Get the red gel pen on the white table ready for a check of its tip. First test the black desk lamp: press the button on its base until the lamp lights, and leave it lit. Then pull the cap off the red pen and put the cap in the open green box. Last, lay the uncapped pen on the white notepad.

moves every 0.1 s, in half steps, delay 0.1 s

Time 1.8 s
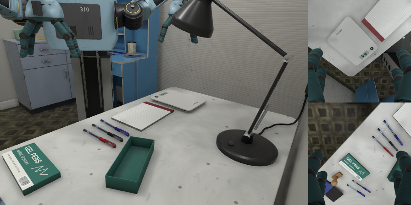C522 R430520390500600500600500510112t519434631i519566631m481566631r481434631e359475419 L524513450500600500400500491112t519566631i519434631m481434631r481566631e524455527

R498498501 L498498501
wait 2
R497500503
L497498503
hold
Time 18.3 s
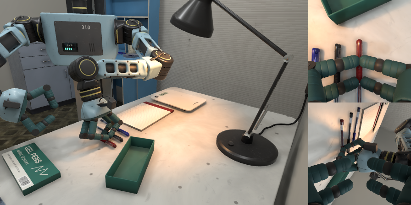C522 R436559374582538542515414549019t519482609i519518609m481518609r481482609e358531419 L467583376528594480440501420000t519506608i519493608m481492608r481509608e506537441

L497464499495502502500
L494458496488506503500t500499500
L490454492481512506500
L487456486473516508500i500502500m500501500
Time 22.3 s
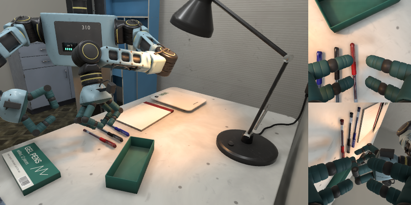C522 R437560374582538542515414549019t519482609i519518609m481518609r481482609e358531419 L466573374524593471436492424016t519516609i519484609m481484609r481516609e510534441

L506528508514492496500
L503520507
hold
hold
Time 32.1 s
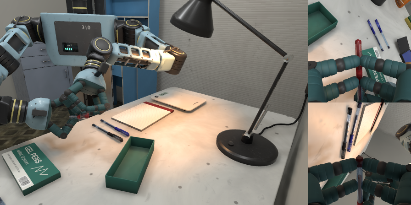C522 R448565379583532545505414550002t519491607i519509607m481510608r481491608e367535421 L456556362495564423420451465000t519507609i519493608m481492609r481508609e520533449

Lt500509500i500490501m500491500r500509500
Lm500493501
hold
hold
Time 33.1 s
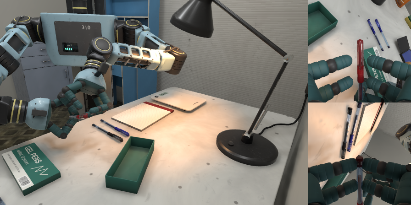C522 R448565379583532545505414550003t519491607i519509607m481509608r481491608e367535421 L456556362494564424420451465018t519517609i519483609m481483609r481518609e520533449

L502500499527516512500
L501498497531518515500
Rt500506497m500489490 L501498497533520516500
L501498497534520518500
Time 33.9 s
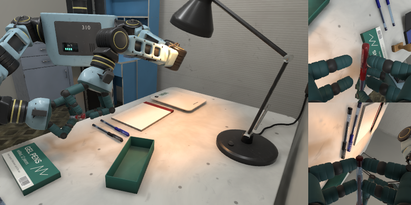C522 R448565379583532545505414550003t519491608i519509607m481509606r481491608e367535421 L456557362468584456421451464018t519517609i519483609m481483609r481518609e519529446

L499498498526516514500
L500498500520512511500
L498498501
hold
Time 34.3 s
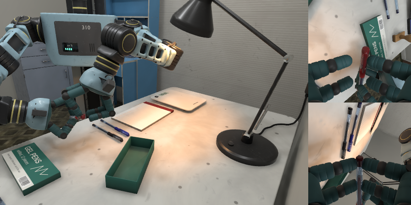C522 R448565379583532545505414550003t519491608i519509607m481509607r481491608e367535421 L456557361458586473422450463018t519517609i519483609m481483609r481518609e515528443

Lt500501501
hold
Rm500491493
hold
L495500498
L489500496
hold
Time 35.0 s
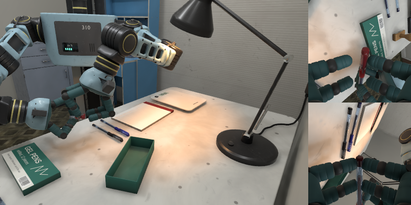C522 R448565379583532545505414550003t519491608i519509607m481509607r481491608e367535421 L456557361457587474422450463019t519518610i519483609m481483609r481518609e514528442

hold
L498498501
L498498501
hold
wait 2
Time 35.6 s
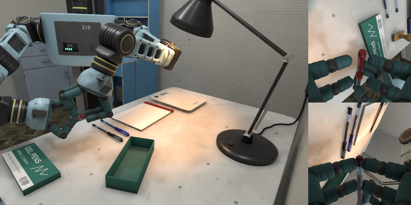C522 R448565379583532545505414550003t519491608i519509607m481509607r481491608e367535421 L455557360457587474421450463019t519518610i519483609m481483609r481518609e513528441

Rm500491494r500511490 Lt500495499i500505500m500505500r500495500
hold
Lt500495500i500505500m500505500
Lt500495500i500505500m500505500r500495500
Lt500499500i500505500m500505500r500495500
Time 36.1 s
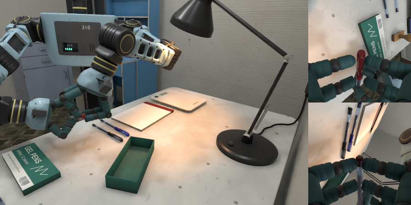C522 R448565379583532545505414550003t519491608i519509607m481509607r481491607e367535421 L455557360457587474421450463010t519513609i519487609m481487609r481513609e513528441

Lt500501500i500505500m500505500r500495500
Li500499500m500505500r500495500
Lm500505500r500495500
Lt500498499i500503498m500502499r500498499
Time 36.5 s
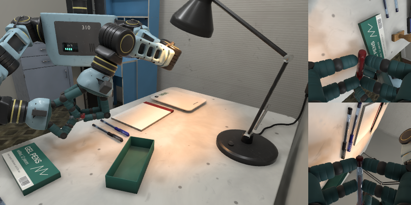C522 R448565379583532545505414550003t519491608i519509607m481509607r481491607e367535421 L455557360457587474421450463009t519514610i519489610m481493609r481508609e513528441

Lt500494495i500510493m500506494r500494494
Lt500490493i500516489m500511489r500489489
Lt500490492i500515488m500513488r500487488
Lr500488490
Lm500511491r500489491
Lt500491494
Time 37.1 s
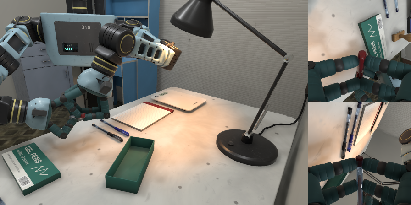C522 R448565379583532545505414550002t519491608i519509607m481509607r481491607e367535421 L455557360457587474421450463004t519512608i519492608m481495607r481505607e513528441

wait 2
L502496499
L503494497
L507492492
L509490487
R498500505 L517486479
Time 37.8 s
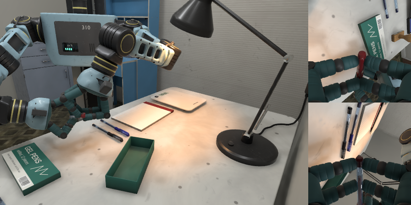C522 R449565379583532545505414550002t519491608i519509607m481509607r481491607e367534421 L455557360457587474421450463004t519512608i519492608m481495607r481505607e512527441

L519484474
Rt500506495r500510492 L522482470
L520482471
L513486481
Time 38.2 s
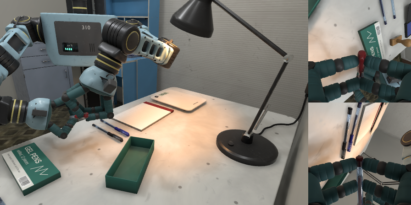C522 R448565379583532545505414550002t519491608i519509607m481509607r481491606e367535421 L458555356457587474421450463004t519512608i519492608m481495607r481505607e510525439

hold
hold
hold
hold
L509492491498492496500
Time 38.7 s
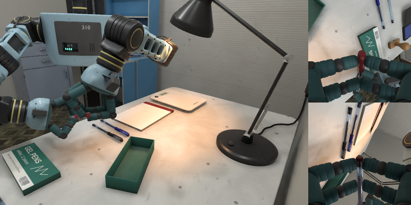C522 R449565379583532545505414550002t519491607i519509607m481509607r481491607e367535421 L460553353457587474421450463004t519512608i519492608m481495607r481505607e509523437

L522486481499482494500
L538486476498472490500
L550494480499464487500
L554506484498460486500
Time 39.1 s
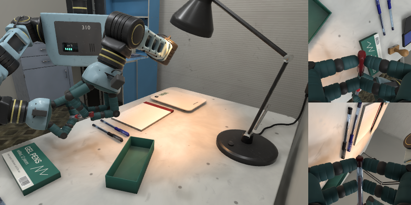C522 R448565379583532545505414550002t519491607i519509607m481509607r481491607e367535421 L464552350462588470423452457004t519512608i519492608m481495607r481505607e508522437

L552516490498458486500
L548526494498458486500
L544532496498458486500
Rt500506496m500490493r500510493 L539534498498458486500
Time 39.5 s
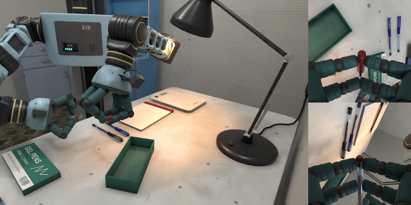C522 R449565379583532545505414550002t519491607i519509607m481509607r481491607e367535421 L474554347478590462433458439004t519512608i519492608m481495607r481505607e511521438

L539536498498456486500
L535540500498456486500
L535544500498458486500
L533546500498460486500
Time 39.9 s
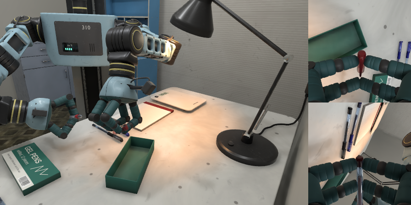C522 R449565379583532545505414550002t519491607i519509607m481509607r481491607e367535421 L480560346493591458445462426004t519512608i519492608m481495607r481505607e512523440

L531548501498464486500
L527548501499470487500
L522550501500478491500
L514548502499486494500
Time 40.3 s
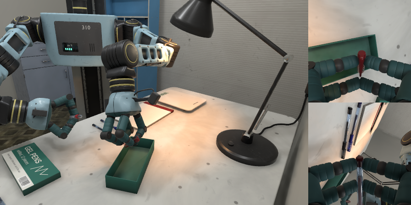C522 R449565379583532545505414550002t519491607i519509607m481509607r481491607e367535421 L487569346512590458462465414004t519512608i519492608m481495607r481505607e511525439

L505544502
L499538503
L499532503
L499524503
